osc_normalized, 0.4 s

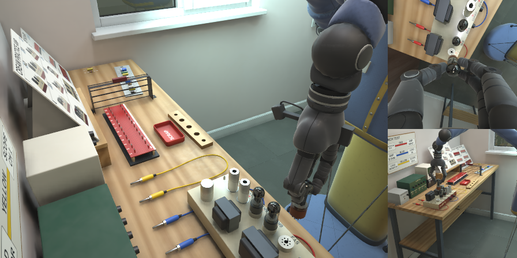R 700 275 226, 4 4 -100, -92 -38 -5, 21, tips 0 -23 176, 15 20 178, -15 22 178. Base. Camera 1053 538 632, -35 -75 -57, -90 43 -1

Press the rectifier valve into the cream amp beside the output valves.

[0.070, 0.031, -0.337, -0.050, 0.053, 0.096, 0.92, 0.000, -0.012, 0.006, 0.000, 0.007, 0.002, 0.000, 0.000, 0.000, 0.000, 0.000, 0.000]
